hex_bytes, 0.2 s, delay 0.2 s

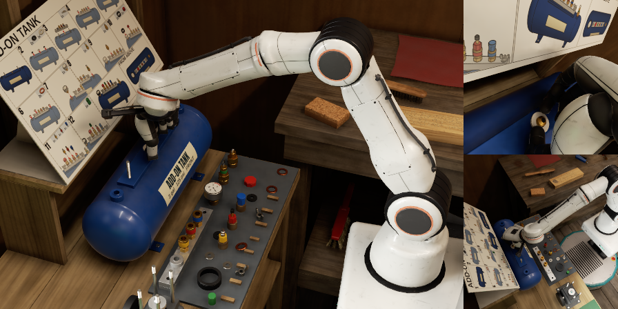R -194 1077 1357, 0 100 1, -19 -1 98, 11, tips 25 43 155, 25 90 157, 9 62 95, -14 59 85, -30 58 77. Base. Camera 1263, 0 63 78, 100 -1 0

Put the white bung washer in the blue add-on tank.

800800800800800800F0F8008008008097EE7FD800800800800800800800800800800800800
